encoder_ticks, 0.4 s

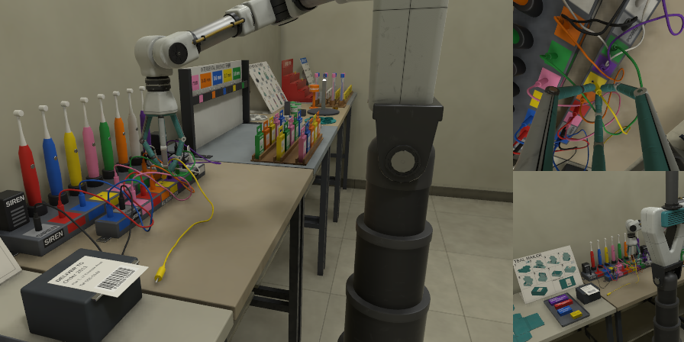R joints 85 48 -107 106 80 -72 -119, 556 -229 77, 0 0 -100, -100 1 0, 11, tips 0 -14 199, 9 6 198, -9 6 198. Torso joints 435. Base. Camera 45 644 391, 28 -91 -31, -96 -29 -1
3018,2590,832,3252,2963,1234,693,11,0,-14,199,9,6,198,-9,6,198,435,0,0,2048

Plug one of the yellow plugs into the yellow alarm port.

3012,2589,830,3254,2955,1239,699,0,0,-10,198,6,3,197,-5,3,197,435,0,0,2048
